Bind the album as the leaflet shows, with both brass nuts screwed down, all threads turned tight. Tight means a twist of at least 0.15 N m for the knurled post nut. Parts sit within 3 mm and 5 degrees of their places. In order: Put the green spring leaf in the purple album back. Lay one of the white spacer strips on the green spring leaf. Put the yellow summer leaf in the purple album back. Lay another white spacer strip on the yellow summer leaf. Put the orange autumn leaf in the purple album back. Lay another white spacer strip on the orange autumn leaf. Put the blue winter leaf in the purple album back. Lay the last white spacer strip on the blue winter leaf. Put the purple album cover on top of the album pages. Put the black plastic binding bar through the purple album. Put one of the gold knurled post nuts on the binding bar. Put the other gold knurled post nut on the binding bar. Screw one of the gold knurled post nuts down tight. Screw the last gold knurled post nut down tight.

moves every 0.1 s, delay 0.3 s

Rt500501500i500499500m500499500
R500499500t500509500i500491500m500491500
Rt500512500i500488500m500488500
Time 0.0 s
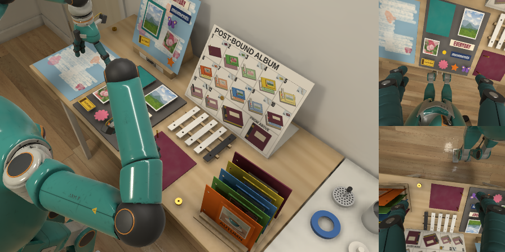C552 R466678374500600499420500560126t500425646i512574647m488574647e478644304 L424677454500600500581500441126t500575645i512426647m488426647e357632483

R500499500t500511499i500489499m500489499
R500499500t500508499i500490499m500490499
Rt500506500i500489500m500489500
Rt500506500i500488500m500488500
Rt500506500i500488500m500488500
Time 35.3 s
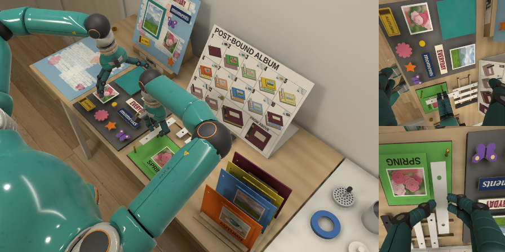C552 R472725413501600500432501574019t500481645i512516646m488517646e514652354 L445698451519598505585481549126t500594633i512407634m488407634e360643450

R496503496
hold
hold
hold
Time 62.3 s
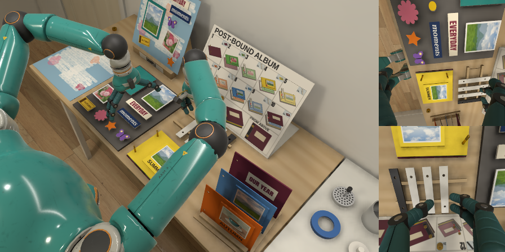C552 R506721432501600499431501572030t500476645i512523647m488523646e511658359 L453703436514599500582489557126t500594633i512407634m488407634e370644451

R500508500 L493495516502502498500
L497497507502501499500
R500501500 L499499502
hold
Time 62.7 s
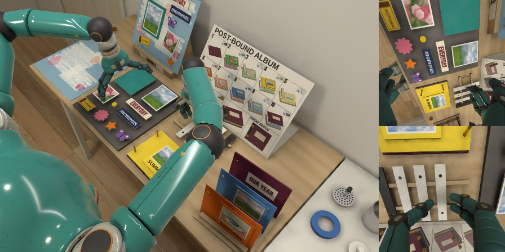C552 R505728433501600499431501572030t500476645i512523647m488523646e510661359 L446699450519598504585482549126t500594633i512407634m488407634e361645450

hold
R500504500
R500508500500500501500
R500511500
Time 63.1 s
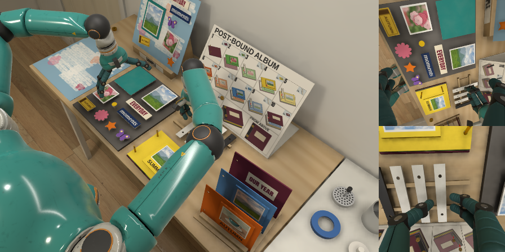C552 R505729433501600499431501572030t500476645i512523647m488523646e510661359 L446698451519598505585481549126t500594633i512407634m488407634e360645450

R500512501
R500513501501500500500
R500512500
R500508499
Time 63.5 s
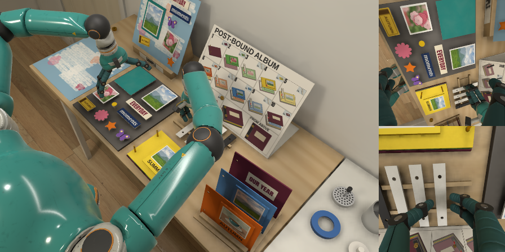C552 R505733433500600499431500572030t500476645i512523647m488523646e510664359 L446698451519598506585481549126t500594633i512407634m488407634e360645450

R500505500
R500503500
hold
Rt500504500i500496500m500496500
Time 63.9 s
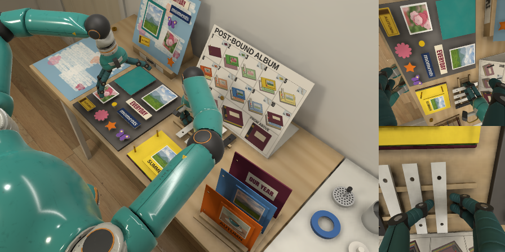C552 R505737433500600500431500572030t500476645i512523647m488523646e511666359 L446698451519598506585481549126t500594633i512407634m488407634e360645450

Ri500495500m500495500
Rt500504500
Rt500505500i500496500m500496500
R500502501t500502500i500499500m500500501
Rt500507498i500495498m500495498
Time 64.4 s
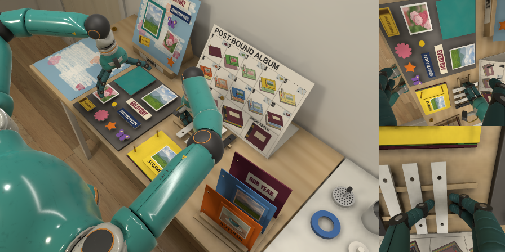C552 R505737433500600500431500572025t500478645i512519647m488520647e511666359 L446698451519598506585481549126t500594633i512407634m488407634e360645450

Rt500514495i500489496m500489496
Rt500519492i500486494m500485494
Ri500487495m500487495
R500498500i500486495m500486495
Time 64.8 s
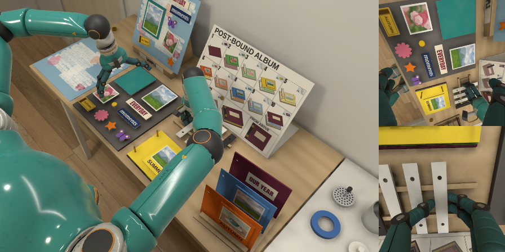C552 R505737433500600500431500572021t500480645i512517646m488518646e510666359 L446698451519598505585481549126t500594633i512407634m488407634e360645450

R500493500
R500484500
R498478499
R492477495
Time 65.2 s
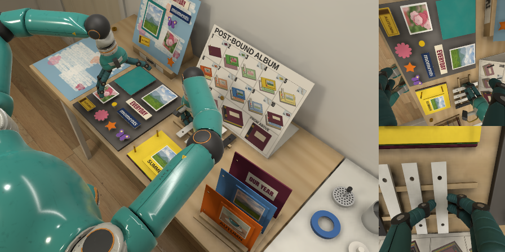C552 R505736433500600500431500572019t500481645i512516646m488517646e511666359 L446698451519598505585481549126t500594633i512407634m488407634e360645450

R486479490e506482493
R476485484e508482491
R467491478e509485490
R460497473499501501500
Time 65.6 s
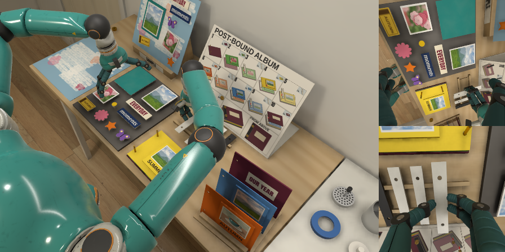C552 R503728431500600500431500572019t500481645i512516646m488516646e513659357 L446698451519598505585481549126t500594633i512407634m488407634e360644450

R457498472
R457502471
R458502472499501500500e499492499
R465503477
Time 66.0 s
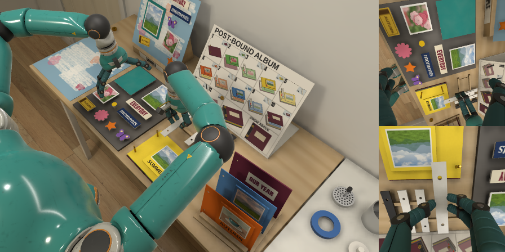C552 R490724423500600501431499573019t500481645i512516646m488516646e516655354 L446698451519598505585481549126t500594633i512407634m488407634e360644450

R474504483
R484504489
R493503495
R497502498
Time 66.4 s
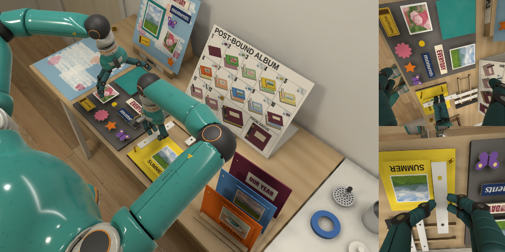C552 R471725411500600500432500574019t500481645i512516646m488516646e516652353 L445698451519598505585481549126t500594633i512407634m488407634e360645450

R499501500
hold
hold
R498501502
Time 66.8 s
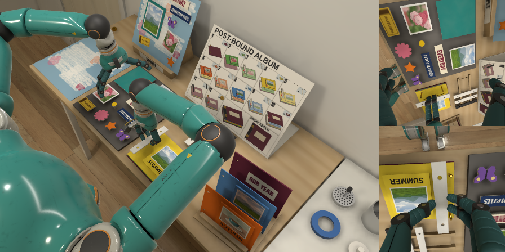C552 R468726409500600500432500574019t500481645i512516646m488516646e515653353 L446698451519598505585481549126t500594633i512407634m488407634e360645450

R496501504501501500500
R493502507
R492502508501501499500
R494503506
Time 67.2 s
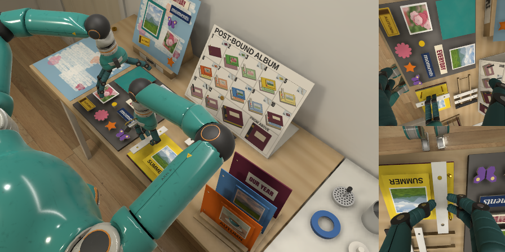C552 R468726409500600500432500574019t500481645i512516646m488516646e515653354 L446698451519598506585481549126t500594633i512407634m488407634e360645450

R497504503
R499506501
R500506501
R500505500
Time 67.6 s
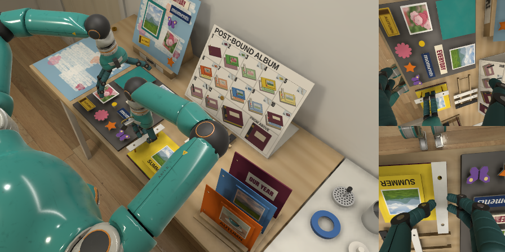C552 R465727412501600501433500575019t500481645i512516646m488516646e512654357 L445698451519598506585481549126t500594633i512407634m488407634e360645450

R500503500
hold
hold
R500501500
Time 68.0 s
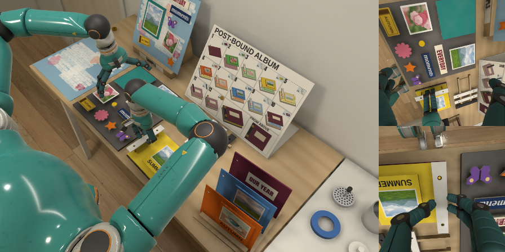C552 R464730413501600501433500575019t500481645i512516646m488516646e512655357 L446698451519598505585481549126t500594633i512407634m488407634e360645450

R500503500
R500507500
R500510500501500499500
R500510500
R500508500e499501501
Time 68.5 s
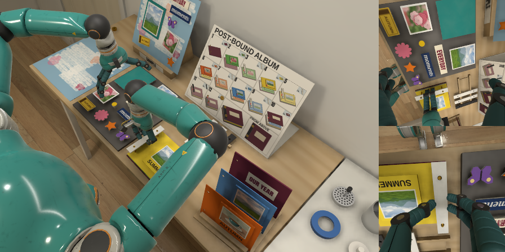C552 R464731413501600501433500575019t500481645i512516646m488516646e512656357 L446698451519598505585481549126t500594633i512407634m488407634e360645450

hold
hold
hold
Rt500509497i500493498m500493498
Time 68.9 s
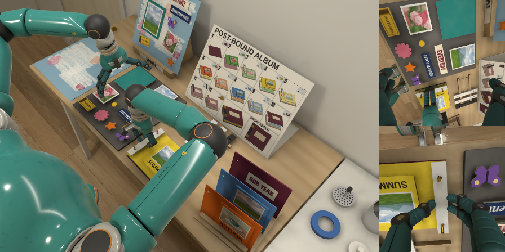C552 R464734413502600502433500575019t500481645i512516646m488516646e511657358 L446698451519598506585481549126t500594633i512407634m488407634e360644450

Rt500499500i500499500m500499500
Rt500498500i500501500m500501500
Rt500497500i500503500m500503500
hold
hold
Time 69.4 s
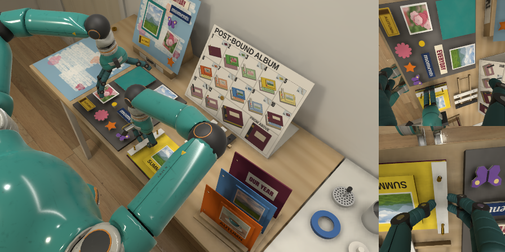C552 R464734413502600502433500575021t500480645i512517646m488517646e511657358 L446698451519598505585481549126t500594633i512407634m488407634e360644450

Rt500498500
hold
R500498500
R500493500
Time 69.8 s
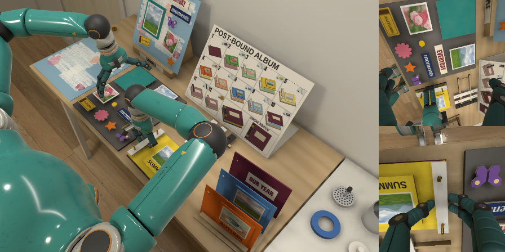C552 R464734413502600502433500575025t500478644i512520646m488520646e511657358 L446698451519598505585481549126t500594633i512407634m488407634e360644450

R502484498500499500500t500500501i500502500m500502500
R505475495500497500500t500500501
R511468488500494501500t500500501i500502500m500502500
R519464479501489501500
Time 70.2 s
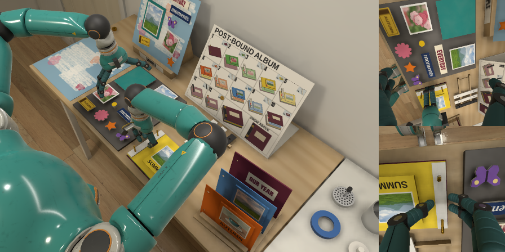C552 R465732412502600502433500574026t500477644i512520646m488520646e512655357 L446698451519598505585481549126t500594633i512407634m488407634e360645450

R527463470502483502500t500499500i500501500m500501500e529479462
R534464463502479502500e533481450
R538464459501476502500t500505500i500496500m500495500e532485444
R539465457501475502500t500505500m500495500
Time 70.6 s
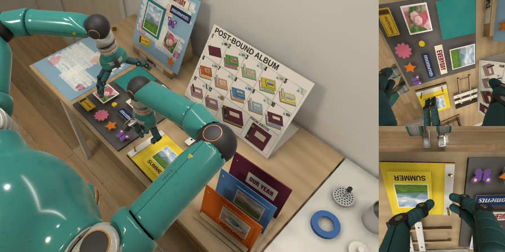C552 R471718406500600504424498565029t500477646i512522646m488522647e521647345 L446698451519598505585481549126t500594633i512407634m488407634e360644450

R539466458502476502500t500505500i500495500m500495500
R540466458502476501500t500505500i500495500m500495500
R540470458501476501500i500496500m500496500e511496441
R539476458501475502500t500504499i500497499m500497499e507499441
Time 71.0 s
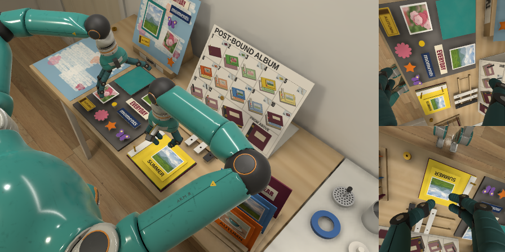C552 R487702387495600506406493534022t500480645i512519646m488519647e534642319 L446698451519598505585481549126t500594633i512407634m488407634e360644450

R539484458501475502500t500501500i500498500m500498500e503503444
R541491458501475502500t500506498i500496499m500495499e500507446
R541496457502475502500t500500501i500499501m500500501e496508448
R541499458502475502500e492505452
